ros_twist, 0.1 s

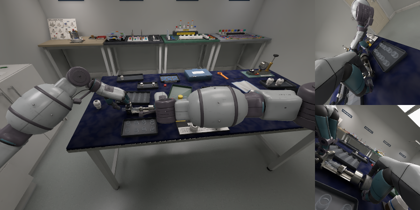R 784 -27 32, 38 -1 -92, 92 -2 38, 27, tips 21 26 153, 22 94 154, 9 54 84. L 769 179 60, 27 -12 -95, -1 99 -13, 17, tips 21 -32 153, 23 -84 155, 9 -55 93. Base. Head -1 40. Camera 252 -3 506, 76 -2 -64, -2 -100 0

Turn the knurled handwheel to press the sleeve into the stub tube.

right_twist: {linear: {x: 0.004, y: -0.001, z: 0.002}, angular: {x: 0.01, y: 0.13, z: -0.01}}
right_gripper: {position: 0.012}
right_thumb: {thumb_x: 0.000, thumb_y: 0.000, thumb_z: 0.000}
right_index: {index_x: 0.000, index_y: 0.000, index_z: 0.000}
right_middle: {middle_x: 0.000, middle_y: 0.000, middle_z: 0.000}
left_twist: {linear: {x: 0.000, y: 0.000, z: 0.000}, angular: {x: 0.00, y: 0.00, z: 0.00}}
left_gripper: {position: 0.002}
left_thumb: {thumb_x: 0.000, thumb_y: 0.000, thumb_z: 0.000}
left_index: {index_x: 0.000, index_y: 0.000, index_z: 0.000}
left_middle: {middle_x: 0.000, middle_y: 0.000, middle_z: 0.000}
cmd_vel: {linear: {x: 0.000, y: 0.000}, angular: {z: 0.00}}
head: {pan: 0.00, tilt: 0.00}
